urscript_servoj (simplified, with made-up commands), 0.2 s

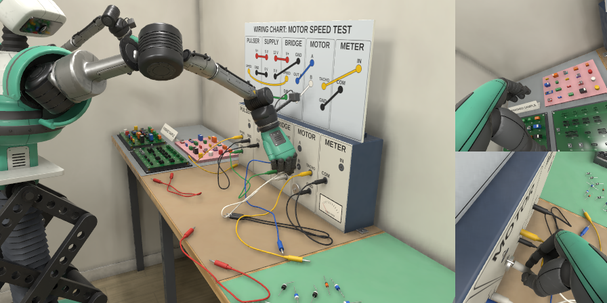R joints -43 122 19 79 93 -58 133, 538 -547 115, 41 20 -89, -32 -88 -34, 0, tips 14 36 124, 16 58 126, 7 45 64, -10 42 57, -22 41 52. L joints 98 41 -62 108 66 -100 59, 511 113 354, 0 0 -100, -100 0 0, 96, tips 15 12 123, 21 -106 124, 4 -106 125, -13 -107 122, -28 -104 102. Torso joints 256. Base. Camera -320 -1164 510, 67 67 -31, 70 -71 -1
right: servoj([-0.7514, 2.1208, 0.3369, 1.3842, 1.6183, -1.0046, 2.3219])
right: rq_move(255)
right: set_thumb([0.014, 0.036, 0.124])
right: set_index([0.016, 0.058, 0.126])
right: set_middle([0.007, 0.045, 0.064])
right: set_ring([-0.010, 0.042, 0.057])
right: set_little([-0.022, 0.041, 0.052])
left: servoj([1.7103, 0.7088, -1.0861, 1.8816, 1.1459, -1.7460, 1.0219])
left: rq_move(0)
left: set_thumb([0.015, 0.012, 0.123])
left: set_index([0.021, -0.106, 0.124])
left: set_middle([0.004, -0.106, 0.125])
left: set_ring([-0.013, -0.107, 0.122])
left: set_little([-0.028, -0.104, 0.102])
set_torso([0.256])
set_base([0.000, 0.000, 0.0000])

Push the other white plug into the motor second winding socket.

right: servoj([-0.7778, 2.1346, 0.3510, 1.3566, 1.6342, -0.9975, 2.3085])
right: set_thumb([0.017, 0.040, 0.123])
right: set_index([0.017, 0.054, 0.124])
right: set_middle([0.007, 0.044, 0.068])
right: set_ring([-0.010, 0.041, 0.059])
right: set_little([-0.021, 0.040, 0.054])
left: servoj([1.7104, 0.7064, -1.0874, 1.8772, 1.1448, -1.7449, 1.0202])
set_base([0.000, 0.000, 0.0002])
